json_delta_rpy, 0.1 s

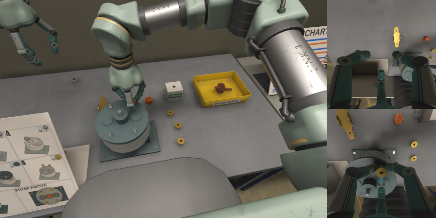R 462 28 167, 0 0 -100, -51 -86 0, 21, tips 0 -18 146, 16 8 146, -16 9 146. L 590 274 289, 0 0 -100, 50 -87 0, 59, tips 0 37 147, 33 -19 147, -32 -19 147. Camera 102 -11 570, 60 -12 -79, -18 -98 0

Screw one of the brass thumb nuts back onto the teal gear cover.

{"right": {"position": {"x": 0.4, "y": 0.1, "z": -0.1}, "rotation": {"roll": 0.0, "pitch": -0.1, "yaw": -11.6}, "grip": 0.04}}
